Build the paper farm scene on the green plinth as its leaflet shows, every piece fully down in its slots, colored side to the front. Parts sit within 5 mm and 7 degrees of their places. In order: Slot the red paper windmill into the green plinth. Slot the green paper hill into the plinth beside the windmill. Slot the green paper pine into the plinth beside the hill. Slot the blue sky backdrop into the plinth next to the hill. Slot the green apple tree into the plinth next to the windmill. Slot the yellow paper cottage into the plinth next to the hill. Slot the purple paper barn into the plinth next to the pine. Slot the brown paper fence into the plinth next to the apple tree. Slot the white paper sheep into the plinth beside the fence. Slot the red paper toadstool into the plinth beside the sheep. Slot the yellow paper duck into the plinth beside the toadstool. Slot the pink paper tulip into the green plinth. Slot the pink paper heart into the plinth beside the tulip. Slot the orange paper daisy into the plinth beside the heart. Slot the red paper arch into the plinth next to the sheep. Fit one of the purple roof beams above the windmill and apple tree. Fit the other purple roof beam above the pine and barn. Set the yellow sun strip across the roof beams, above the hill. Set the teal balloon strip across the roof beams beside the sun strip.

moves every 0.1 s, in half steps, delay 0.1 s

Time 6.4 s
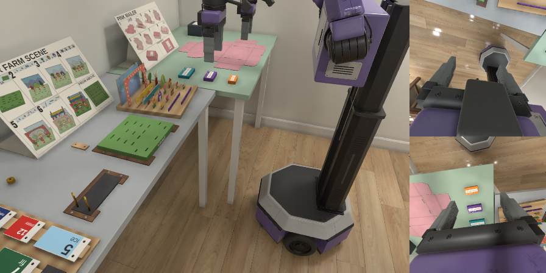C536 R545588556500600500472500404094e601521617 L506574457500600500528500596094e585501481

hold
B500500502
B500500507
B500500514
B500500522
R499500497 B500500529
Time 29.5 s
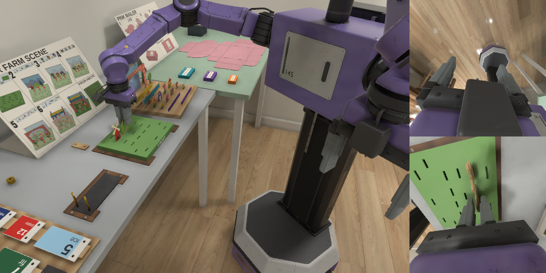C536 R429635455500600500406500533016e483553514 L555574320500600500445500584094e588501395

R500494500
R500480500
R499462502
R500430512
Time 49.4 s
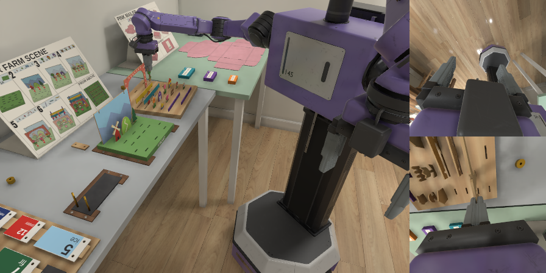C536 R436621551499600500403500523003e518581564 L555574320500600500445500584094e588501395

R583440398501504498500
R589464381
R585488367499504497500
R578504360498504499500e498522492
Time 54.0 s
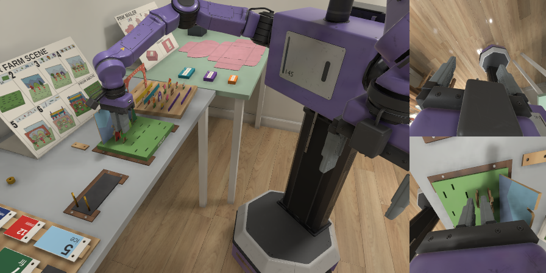C536 R431628439500600499406500533017e483549503 L555574320500600500445500584094e588501395

R527458610503498499500
R535482636503496499500
R539496648
R540504650501496498500
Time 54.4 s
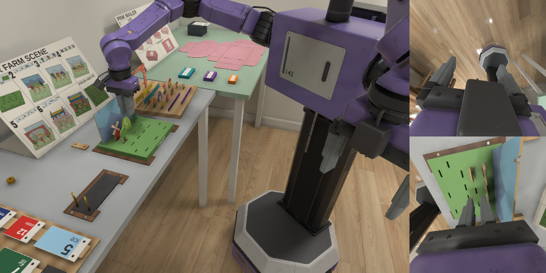C536 R436622457500600500405500532017e487545523 L555574320500600500445500584094e588501395

R542506651501496498500
R542508651501494498500
R542508651
R542510651501494498500
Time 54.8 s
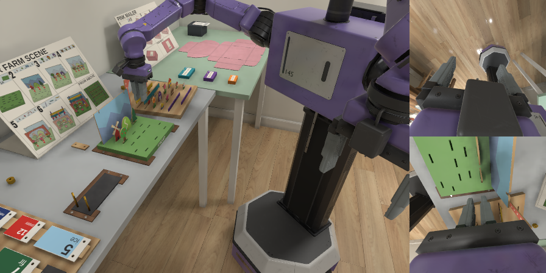C536 R441622479500600500405500530017e495549541 L555574320500600500445500584094e588501395

R541510649501494498500
R543512645501494498500e601674577
R543512645501496498500
R542510651504496498500
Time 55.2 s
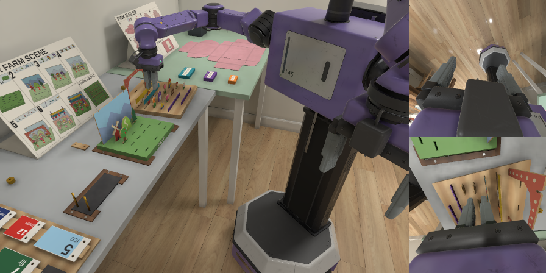C536 R448623503499600499404500526017e511572560 L555574320500600500445500584094e588501395

R541508656
R540508650504496498500
R537510639
R529514614503498499500
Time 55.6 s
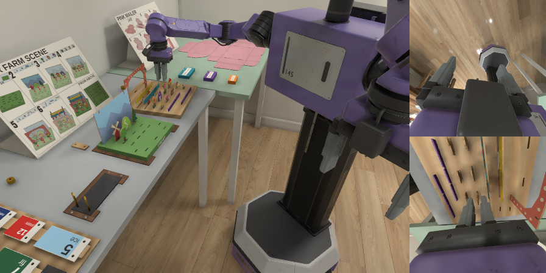C536 R455625530500600499403500524017e531588567 L555574320500600500445500584094e588501395

R520520580
R512520547
hold
hold
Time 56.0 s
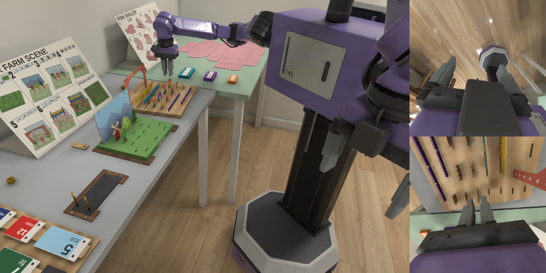C536 R458628543500600499403500523017e537590568 L555574320500600500445500584094e588501395

hold
hold
R502526501
R502548501
R502554501
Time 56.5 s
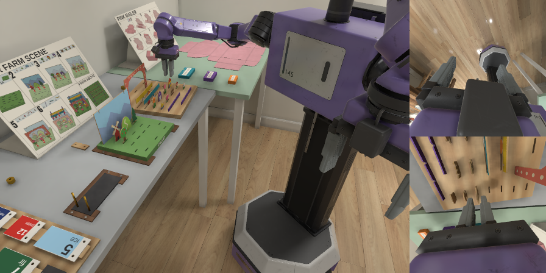C536 R459630544500600500403500523017e538591568 L555574320500600500445500584094e588501395

R502540501
hold
R500508500500500500484
hold
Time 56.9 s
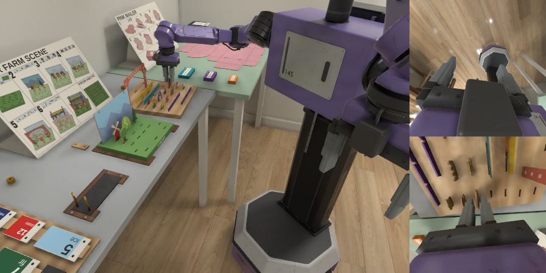C536 R459637544500600500403500523017e539593568 L555574320500600500445500584094e588501395

hold
hold
R500498500
R500482500
R501458498
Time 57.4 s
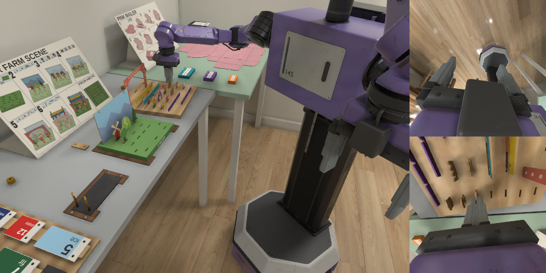C536 R459637544500600500403500523002e539592568 L555574320500600500445500584094e588501395

R499422490
R494398475
R484396437500502500500
R474416396500504500500
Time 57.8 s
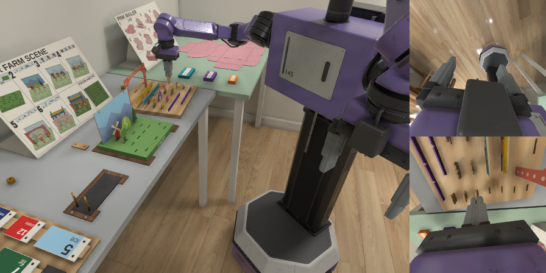C536 R458624542500600500403500523002e535586569 L555574320500600500445500584094e588501395

R466450363500506500500
R462482346
R461504341500506500500
R461518341
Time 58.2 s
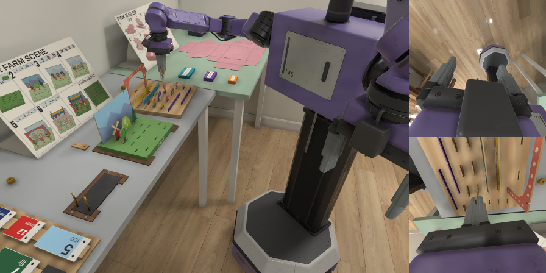C536 R454616523500600501403500526002e523581566 L555574320500600500445500584094e588501395

R461522341497506501500
R460526342496506502500
R460526342496508502500
R459528340496508502500
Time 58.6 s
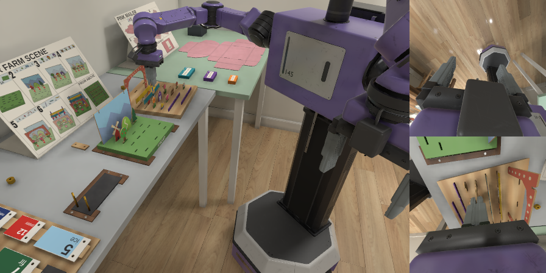C536 R446619494501600502404500529002e501557551 L555574320500600500445500584094e588501395

R461528336
R461528336497506501500
R463530344
R467532361
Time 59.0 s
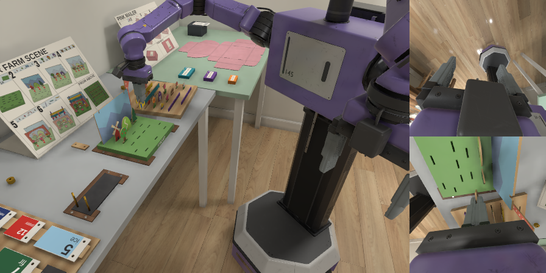C536 R440624467501600502405500532002e488547527 L555574320500600500445500584094e588501395

R478538400496502502500
R486540442
R495530478
R496518495
